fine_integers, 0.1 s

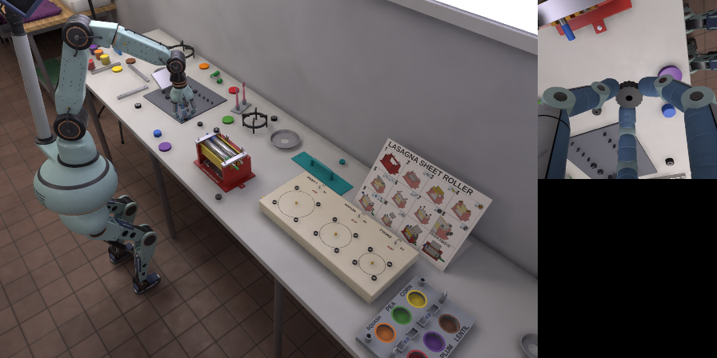R 349 -238 204, 0 -1 -100, -59 81 -1, 22, tips 0 -17 146, 18 10 146, -16 9 146. Base. Camera -447 -1541 1250, 51 51 -69, 71 -71 0
34948,-23848,20373,9753,-29838,101,2179,0,-1737,14643,1780,1022,14587,-1628,936,14620,0,0,0

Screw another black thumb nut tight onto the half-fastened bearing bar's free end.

34987,-23835,20363,9753,-29834,99,700,0,-1161,14329,1021,616,14282,-919,457,14305,-204,-2851,-6
